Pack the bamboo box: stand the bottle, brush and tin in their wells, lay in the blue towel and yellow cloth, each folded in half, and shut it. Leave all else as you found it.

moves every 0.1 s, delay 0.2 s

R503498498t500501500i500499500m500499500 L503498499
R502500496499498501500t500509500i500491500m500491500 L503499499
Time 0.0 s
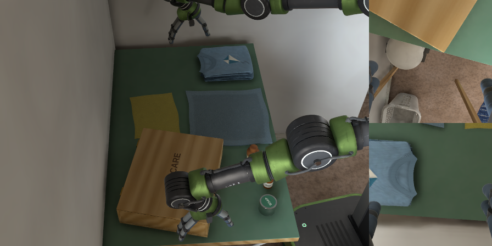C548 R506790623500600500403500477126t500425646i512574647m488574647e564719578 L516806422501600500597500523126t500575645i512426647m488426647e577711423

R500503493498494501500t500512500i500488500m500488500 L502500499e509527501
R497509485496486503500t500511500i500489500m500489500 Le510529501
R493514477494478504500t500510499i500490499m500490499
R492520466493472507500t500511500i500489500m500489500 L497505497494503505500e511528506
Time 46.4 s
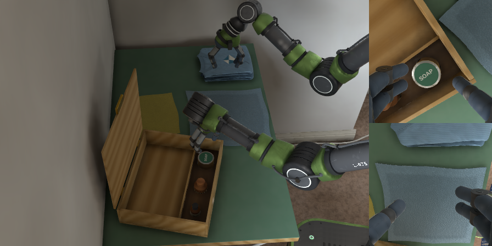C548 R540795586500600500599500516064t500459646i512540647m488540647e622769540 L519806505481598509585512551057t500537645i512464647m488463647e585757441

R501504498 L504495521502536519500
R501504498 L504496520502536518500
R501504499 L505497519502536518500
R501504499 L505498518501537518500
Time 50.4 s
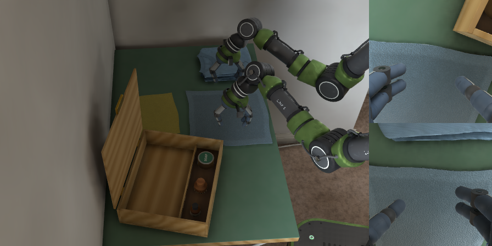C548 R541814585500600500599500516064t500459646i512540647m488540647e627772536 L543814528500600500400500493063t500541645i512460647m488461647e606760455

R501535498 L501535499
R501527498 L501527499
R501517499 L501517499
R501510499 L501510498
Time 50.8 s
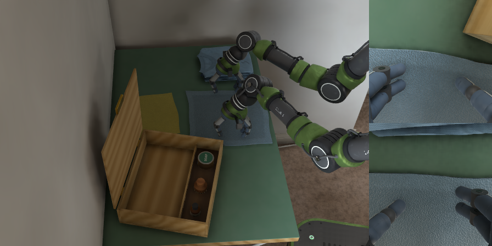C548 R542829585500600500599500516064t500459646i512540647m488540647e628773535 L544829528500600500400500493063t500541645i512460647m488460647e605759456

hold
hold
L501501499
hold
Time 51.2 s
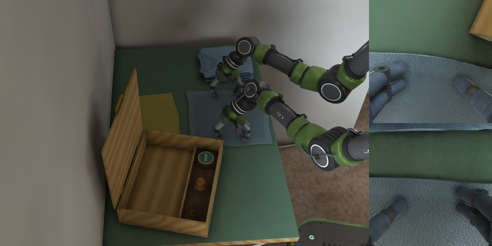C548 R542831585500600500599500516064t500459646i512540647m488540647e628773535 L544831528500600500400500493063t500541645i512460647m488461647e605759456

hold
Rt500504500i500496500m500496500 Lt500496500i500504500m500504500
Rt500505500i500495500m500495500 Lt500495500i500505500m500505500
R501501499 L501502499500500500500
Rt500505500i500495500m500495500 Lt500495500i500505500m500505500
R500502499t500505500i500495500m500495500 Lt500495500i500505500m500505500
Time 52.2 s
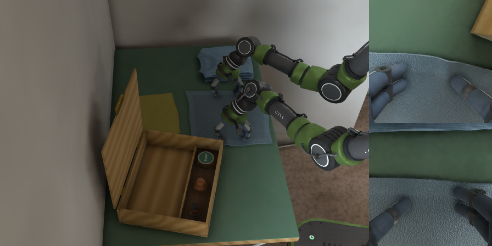C548 R542831585500600500599500516055t500465646i512537647m488539647e628773536 L544831528500600500400500494056t500535646i512462647m488463647e605759457

Rt500506500i500495500 Lt500495500i500501500m500505500
R501502499t500506499m500499500 Lt500494500i500501500m500506500
Rt500506499i500494499 Li500501500
Rt500507499 Lt500499499
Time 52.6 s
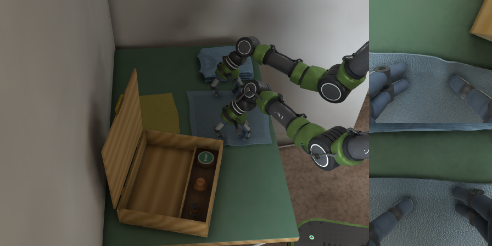C548 R542831585500600500599500516051t500469646i512535647m488539647e628773535 L544831528500600500400500494054t500533646i512461647m488464647e605759457

R501501499 Lm500506499
Rt500505500i500495500
Rt500505500i500499500
Rt500505500i500501500
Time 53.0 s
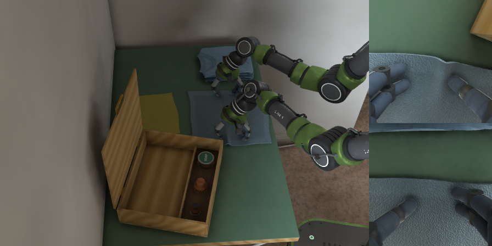C548 R542831585500600500599500516044t500476646i512534647m488539646e628773535 L544831528501600500400501494052t500533645i512461646m488467647e605759456

R501502499t500506500 Lt500500501m500505500
Rt500506500
R501502499t500506499m500499500 L500503498t500496499i500504500m500504499
Rt500506498i500495500m500495500 L500503498t500486497i500511499m500511498
Rt500515494i500488498m500488499 L500502498t500477493i500519497m500518495
Rt500522490i500481496m500481497 Lt500477492i500521496m500520495
Rt500520490i500480495m500479496 Lt500482493i500520496m500518495
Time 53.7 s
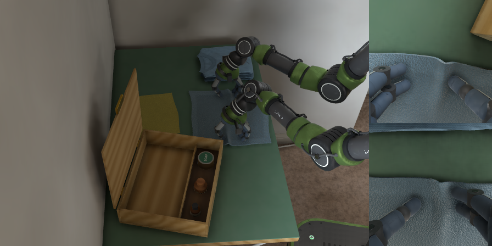C548 R542831585500600500599500516035t500483644i512533646m488538646e628773536 L544831528501600500400501494036t500522643i512466646m488473646e605759457

Rt500514493i500484496m500481496 L500501499t500488496i500516497m500513497
Rt500508498i500489498m500486498 L500501499t500492499i500513498m500510499
Rt500507499i500491498m500490498 L501502499t500494499i500510498m500508499
R501500499i500490497m500491498 Lt500492498i500510498m500509498
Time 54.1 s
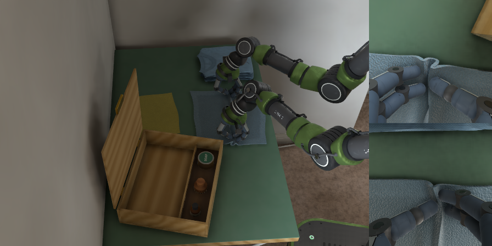C548 R542832585500600500599500516001t500501637i512518643m488521644e628773535 L544832528500600500400500493002t500506638i512483643m488489642e605759457

Rt500508497i500488497m500490498 Lt500491497i500510498m500510497
R500502499t500509496m500489497 Lm500510497
Ri500487496 Lt500490496i500511497m500511496
Rt500510496i500486496m500488497 L501503498t500489496m500512496
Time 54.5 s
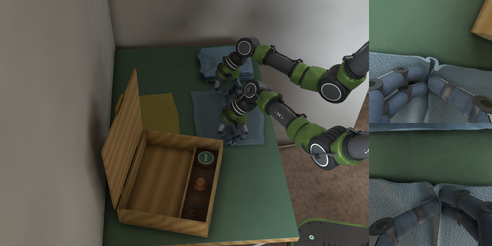C548 R542832585500600500599500516000t500502639i512518645m488520645e628773535 L544832528500600500400500494001t500505640i512485644m488490644e605759457

Li500511496
Rt500510495i500486495m500488496 Li500512496
R501503499t500511495i500485495m500487496 Lt500488495m500513495
Rt500511494 Lt500488494
Li500512496m500514494
Ri500484494m500486495 Lt500487494i500513496
hold
R501502499 L501502498i500513495
R501499499 L501500498m500515494
R501494498 L500496498t500487493
R500488498 L500490498
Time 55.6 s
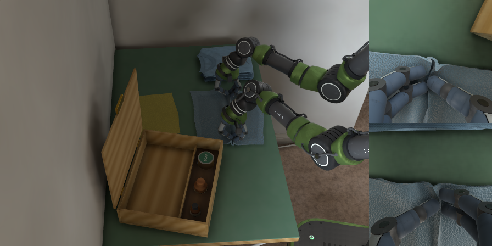C548 R542831585500600500599500516000t500502640i512518646m488521645e628773536 L544831529500600500400500494000t500505641i512486645m488490645e605759457

R499480497 L499481498t500486493i500514495
R498471495500500501500 L498472497500500501500
R497463493499500502500 L496464495500501502500m500512494
R496457491498500503500 L493457493499501503500t500488494i500510496m500513495
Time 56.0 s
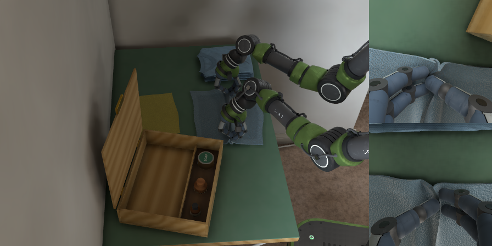C548 R541826584500600500599500516000t500502640i512518646m488520645e628773535 L543827528500600500400500493000t500502641i512491644m488493644e605760456

R494451489497499504500 L491451490499501504500t500487493m500513494
R493447487496499505500 L489447488499501505500
R492444485496499506500 L489445486499501506500t500486493i500510496m500514494
R492443484496499507500 L488444485498501506500
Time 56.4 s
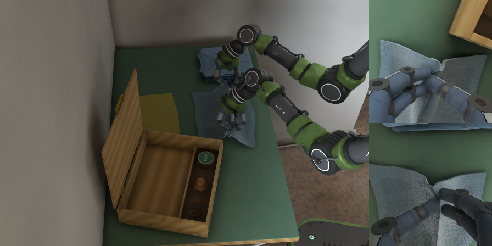C548 R539809580495600496598506516000t500502640i512518646m488520645e628773535 L540809525495600499400495495000t500503641i512492644m488494645e606761453

R491443484496499507500 L488443485498501507500
R491444485495499506500 L488443485498501507500i500510496
R490447483496499506500 L487447483499501507500t500485491i500511495m500515493
R487454479496499506500 L483454479499501507500
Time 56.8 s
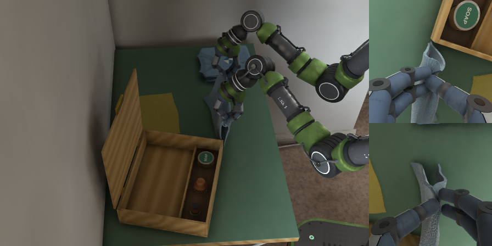C548 R536792576488599492598513517000t500502640i512518646m488520645e625772536 L536793521488599498401488496000t500502642i512492644m488494645e605762453

R483463472498499507500 L478464473500501507500
R478474465499499508500 L472475466500502508500
R473484459501499509500t500512494 L467485460501502509500
R470492454502499509500 L463492455501502509500
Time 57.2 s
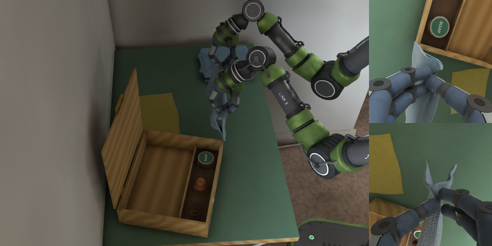C548 R529778566479597489596522518000t500502640i512518646m488520645e622770536 L527779512479598498402479498000t500503642i512492644m488495645e604762450

R468496452503499509500 L462496453501502510500
R468497451502499509500t500512493m500486495 L461497453501503510500
R467497452502499509500i500482493 L461498453501503510500
R468498452502499509500 L461498452502503510500
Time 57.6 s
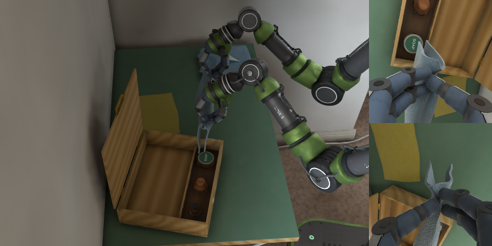C548 R518777551470595491593531519000t500502640i512519646m488520645e621771530 L514777496468595500405468501000t500503642i512493644m488495645e603766441

R468498452503499509500 L461498452502502510500
R468498451503500510500 L461498452502502510500
R467497451503500510500 L461498452501502510500
R467498451503500510500 L460497452501503510500
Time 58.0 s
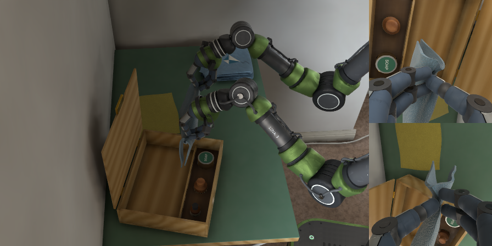C548 R508776537462592494590539521000t500502640i512519646m488520645e620772524 L502777483460591502409460502000t500503642i512493644m488495645e602770432

R467498452503499509500 L460497452501503511500i500510496
R468498452502499509500 L460498452502503511500
R469497455502499509500 L463498455502502510500
R472497458502499508500 L467498458502502509500t500484491
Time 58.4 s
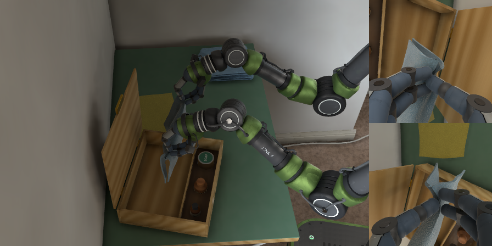C548 R497776521452588496585547523000t500502641i512518646m488520645e617771518 L488776467449586505414449505000t500503642i512493644m488495645e601771425

R478498466502499507500 L473498466501501507500
R484498475501499505500 L480499475500501506500
R491499485501500504500 L488499485
R496499493
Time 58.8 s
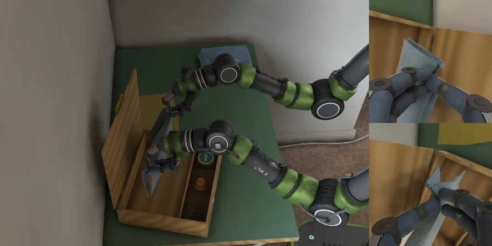C548 R488776508445584498581553525000t500502641i512518646m488520645e614769514 L478776455443581507419442505000t500503643i512494644m488496645e600772420

L499499497500500501500
hold
hold
L501499500
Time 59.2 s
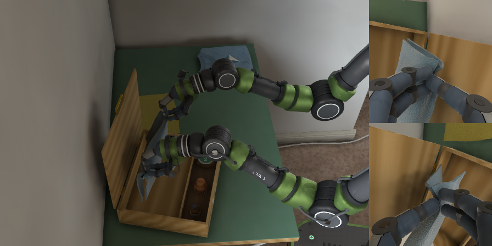C548 R487775507444583498580555525000t500502641i512518646m488520645e613769513 L476776453441580507420441506000t500503643i512494644m488496645e599772419

hold
hold
L502499501
R502499501
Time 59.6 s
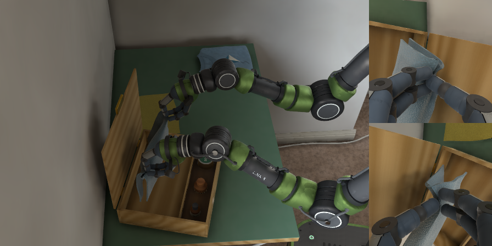C548 R487775507444583498580555525000t500502641i512518646m488520645e613769513 L476776453441580507420441506000t500503643i512494644m488496645e599772419

hold
hold
hold
L501499500
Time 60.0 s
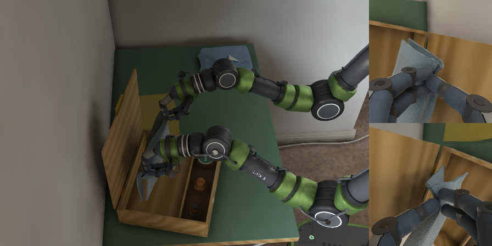C548 R487775507444583498580555525000t500502641i512518646m488520645e613769513 L477776453441580507420441506000t500503643i512494644m488496645e600772419

R500500500 L500500500
R497503501500500502500 L497503501501500503500
R493508502501500506500 L493508501502500506500
R487516503502500511500 L487517502503500512500
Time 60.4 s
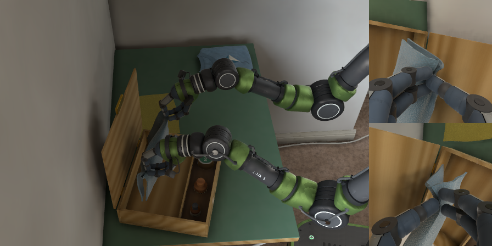C548 R486776507444583498580555525000t500502641i512518646m488520645e613769513 L476776453440580508420440505000t500503643i512494644m488496645e600772419

R483523504503500514500 L482523503503500516500
R482523504504500514500 L481523504503501517500
R484520504503500513500 L483520504503501515500
R486517503503500512500 L486517503503501513500
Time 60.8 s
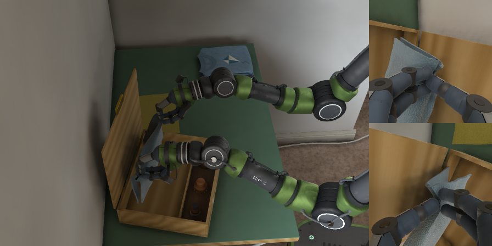C548 R480783508432573501571566527000t500502641i512518646m488520645e615770514 L469783454427568510432427503000t500503643i512494644m488496645e602773418

R488516503502500511500 L488517503502501511500
R490515502502500509500 L490515503502501509500i500509496
R491513502502500507500 L491514503501501508500m500513494
R493511502502500506500 L493512502501500507500
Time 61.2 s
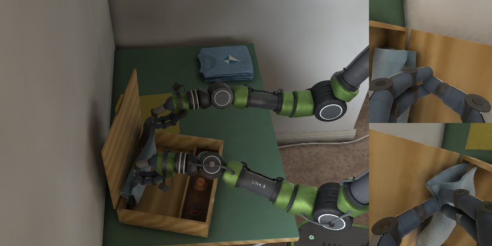C548 R475788509424565502562573529000t500502641i512518646m488520645e616770514 L465789455420558512441419502000t500500641i512494643m488496644e601773418

R496507501 L496507502
R499503501 L498502501501500502500
Lm500513493
Lt500488493m500512494
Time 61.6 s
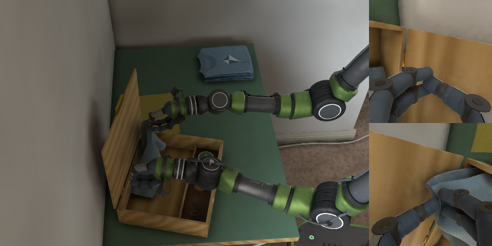C548 R473791509421561503559575530000t500502641i512518646m488520645e615770514 L463791456417554513445416501000t500500641i512494643m488497645e600772419

Lt500494497i500504499m500507497
Lt500500501i500499501m500502499
R501501500 L501501500t500506503i500494502m500497501
R501506500500500499500 L502506500500500499500t500505502m500498501
R503512499499501496500 L503512500499500496500i500496501
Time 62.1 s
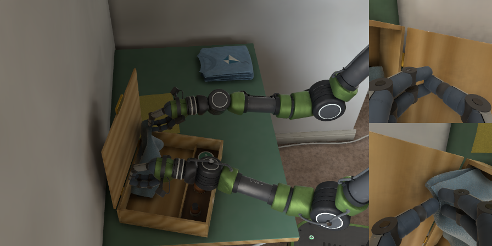C548 R473791509421561503559575530000t500502641i512518646m488520645e615770514 L463791456417554513445416501000t500502643i512492645m488495645e600772419

R505518499499501493500 L505517500499500493500i500499501
R507519497499500491500 L507518499498500491500t500492496i500507498m500507497
R509516497499500489500 L510516498498500489500t500484491i500513494m500514493
R511512497498500488500 L512513497498500487500t500482489i500515493m500516492
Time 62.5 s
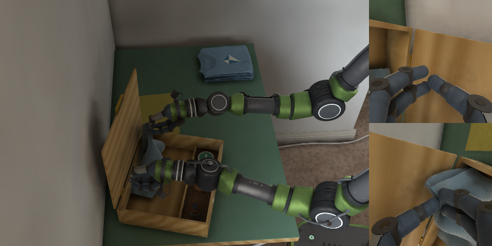C548 R475798509426567503565570529000t500502641i512518646m488520645e614770514 L464797456422561512439421502000t500503642i512492645m488495646e600772419

R513511497498501487500 L513511497497500486500t500491495i500507497m500509496
R516514497498501484500 L515513496497500482500t500498499i500501500m500504498
R520517496497501480500 L519517496496501478500t500505503i500495502m500498501
R523519496497501476500 L522519496495501474500t500505503i500495502m500498501
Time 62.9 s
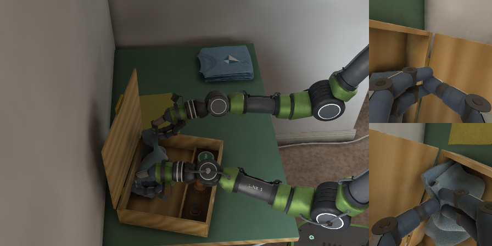C548 R479802508436577502574562527000t500502641i512518646m488520645e614770513 L468802454431572510428431503000t500500641i512494644m488496645e600772419

R525521496496501475500 L525521497494502472500t500504502m500498501
R525522495496501474500 L525521497494501472500
R525522495496501474500 L525522496495501472500
R523520495496501475500 L523521496495501473500t500495497i500504498m500505498
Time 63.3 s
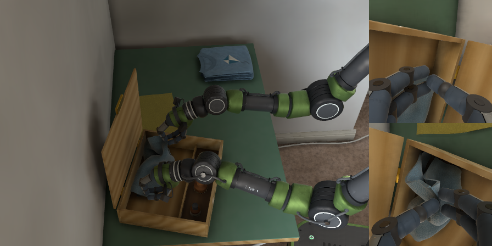C548 R487809507459591499588540524000t500502640i512518646m488520646e612768513 L476809453456590506411456508000t500505644i512490646m488494646e598771419

R522519496497501477500 L522519495495500474500t500487492i500511495m500511494
R519517496497500480500 L519517496496500477500t500482489i500515493m500515492
R517514497498500482500 L517514496496500481500t500489494i500509497m500511495
R513510497498500487500 L513510497497500486500t500496498i500502499m500505498
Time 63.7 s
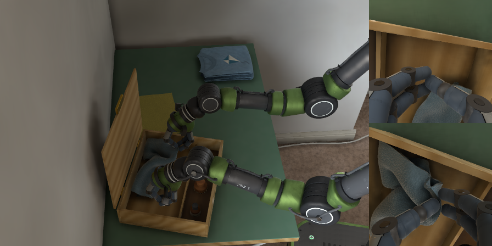C548 R494816505485599496596516522000t500503640i512518646m488520646e607765513 L484816452485599501402485509000t500500641i512494644m488496645e592768421

R510507498499501491500 L510507498498500490500t500503502i500497502m500500501
R506504499499500495500 L506503499499500494500t500506503i500495502m500497501
L503501499
hold
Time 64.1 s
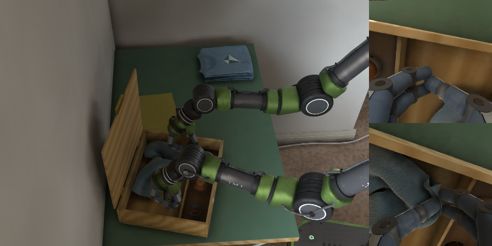C548 R498820505498600494598503522000t500503640i512518646m488520646e604764513 L488820451499600499400499510000t500503643i512491645m488495646e588766422

Lt500499500i500500499m500501500
L501499500t500490495i500507497m500508496
Lt500483490i500514494m500515493
L501498500t500514502i500494502m500489501
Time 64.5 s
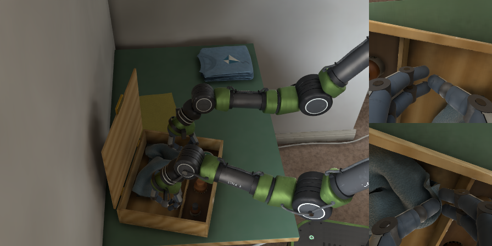C548 R498820505499600494597503522000t500503640i512518646m488520646e603763513 L488820451499600499400500510000t500502642i512493644m488495645e588765422

L501495500t500525504i500483503m500480502
L501489500t500530504i500474503m500472502
L500481500t500529501i500475501m500475501
L499474500t500518500i500482500m500482500
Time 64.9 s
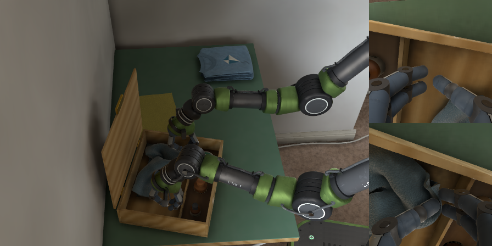C548 R498820505498600494597503522000t500503640i512518646m488520646e603763513 L488819451499600499400499510025t500522645i512480647m488480647e588765422

L495470500
L491469500
L487470500
L486473500
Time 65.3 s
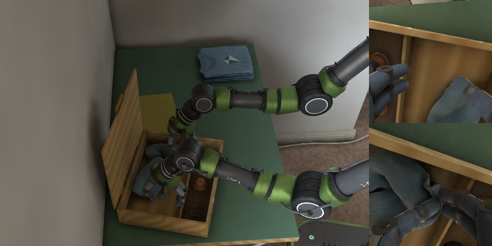C548 R498820505498600494597503522000t500503640i512518646m488520646e603763513 L486809451499600499400499510060t500539645i512463647m488462647e586764422

L488479500
L492486500
L496492500
hold
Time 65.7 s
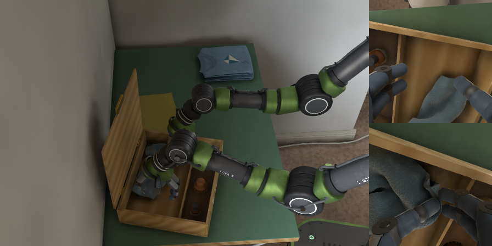C548 R498820505498600494597503522000t500503640i512518646m488520646e603763513 L481802451499600499400500510060t500539645i512463647m488462647e581761423

hold
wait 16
R501496500501500500500 L502498499501500500500
R500492499502500500500 L502497497503499500500
R499484499503500500500 L503496495505498500500
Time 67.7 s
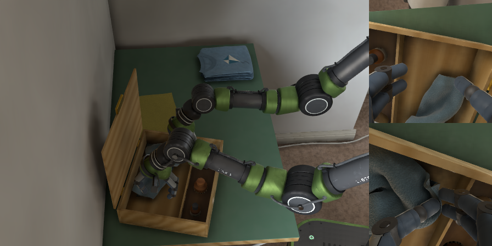C548 R498820505498600494597503522000t500503640i512518646m488520646e603763513 L481802451499600499400499510060t500539645i512462647m488462647e581760424

R498477498505500501500 L503495494508496500500
R496470498506500501500 L504495492510495500500
R495466497507499501500 L505494490512494500500
R494462497508499501500 L505494489513494500500
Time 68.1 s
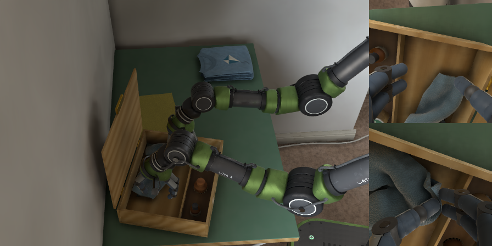C548 R497813504498600499597502522000t500503640i512518646m488520646e603763512 L482800449499600506400499506060t500539645i512462647m488462647e582761421

R494461496509499501500 L505492489514494501500
R493459494510499501500 L505493490514494500500
R492458493511499501500 L506493489515493500500
R490456492511498501500 L505493489515493500500
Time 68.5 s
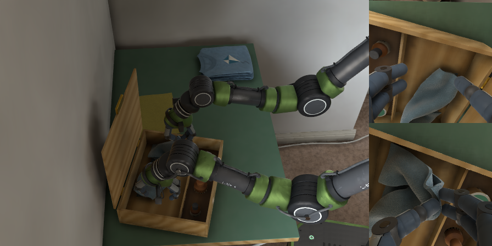C548 R495803504497600507597502524000t500503640i512518646m488520646e599760510 L483799447498598520400498500060t500539645i512462647m488462647e585764417

R489456492512498501500 L505493489515493500500
R489455491512499502500 L505492490514494500500
R490456491512499502500 L506493490514494500500
R491458491511499502500 L505494491512495501500
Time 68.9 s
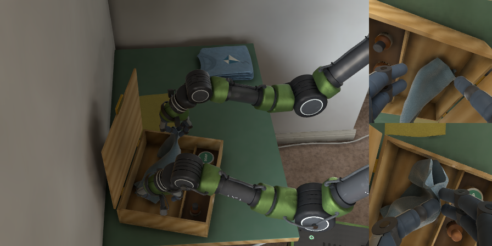C548 R492788501495598520597500526000t500503640i512518646m488520646e594755505 L484796443496593536400498491060t500539645i512462647m488462647e588767412

R491460492510499501500 L504495494509496501500
R492464492508499501500 L503496496506497500500
R493467493507499501500
R493469493507499501500
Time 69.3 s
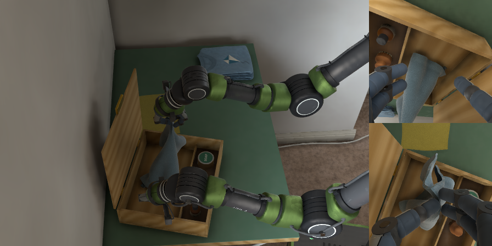C548 R488773498493594533596498526000t500503640i512518646m488520646e589750500 L486794441492587548401499485060t500539645i512462647m488462647e591768410

R494470493507499501500
R494472493506499501500
R495475494505499501500
R497481496
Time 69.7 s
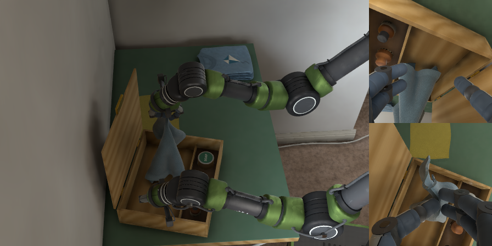C548 R485763496491591540596497527000t500503640i512518646m488520646e585745497 L486794441492587549401500485060t500539645i512462647m488462647e591768409

R498486497503500500500
hold
R500496500501500500500
R501498501
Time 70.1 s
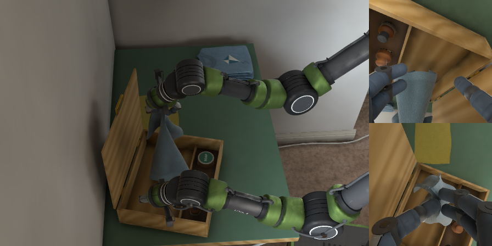C548 R484758494491590543596497528000t500503640i512518646m488520646e583741495 L486794440492587549401500485060t500539645i512462647m488462647e591768409

hold
hold
hold
hold
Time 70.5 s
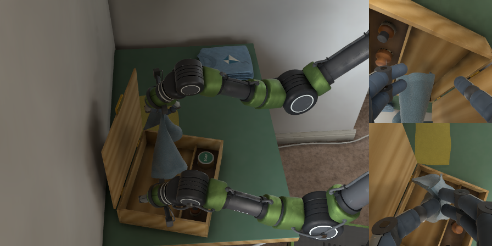C548 R483758494491590544596496528000t500503640i512518646m488520646e583741495 L486794440492587549401500485060t500539645i512462647m488462647e591768409

hold
hold
hold
hold
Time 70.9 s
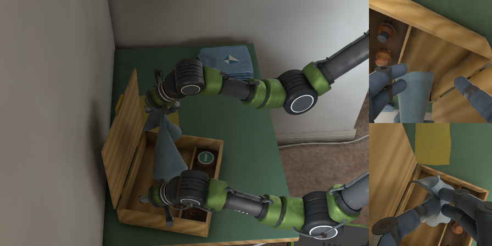C548 R483758494491590544596496528000t500503640i512518646m488520646e583741495 L486794440492587549401500485060t500539645i512462647m488462647e591768409

hold
hold
hold
hold
